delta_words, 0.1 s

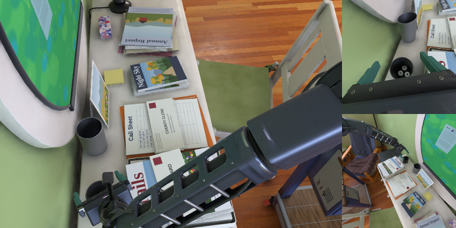R -196 775 334, -47 56 69, 84 3 54, 110. Camera 897, 0 80 60, 100 0 0

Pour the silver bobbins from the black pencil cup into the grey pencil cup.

R right 6 down 12 near 19 tipaway 3 cw 6
